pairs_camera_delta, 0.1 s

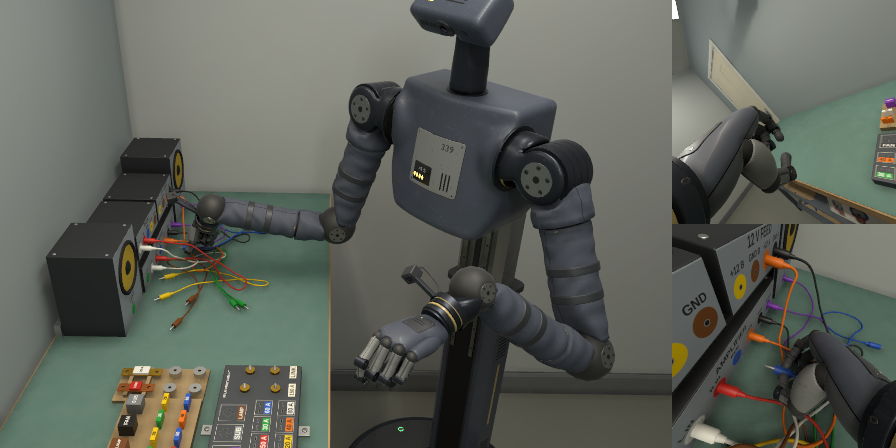R -398 73 1732, -44 82 38, 4 -41 91, 1, tips 18 34 106, 19 56 107, 6 45 63, -10 43 56, -22 42 51. L 50 242 944, -46 89 7, 61 26 75, 9, tips 18 -30 106, 18 -65 108, 7 -43 74, -10 -40 66, -21 -39 59. Base. Camera 929, 2 -88 -48

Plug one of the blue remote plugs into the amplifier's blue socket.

R: position x=-17 y=+6 z=+3 rotation rx=-0.4 ry=-0.2 rz=+0.0 grip=-1 thumb thumb_x=+2 thumb_y=+15 thumb_z=-9 index index_x=+4 index_y=-14 index_z=-10 middle middle_x=+0 middle_y=-1 middle_z=+1 ring ring_x=+0 ring_y=+0 ring_z=+0 little little_x=+1 little_y=+0 little_z=+0 | L: position x=+1 y=+0 z=+0 thumb thumb_x=+0 thumb_y=+0 thumb_z=+0 index index_x=+0 index_y=+0 index_z=+0 middle middle_x=+0 middle_y=+0 middle_z=+0 ring ring_x=+0 ring_y=+0 ring_z=-1 little little_x=+0 little_y=+0 little_z=+0 | base forward=+0 left=+0 turn_left=+0.0
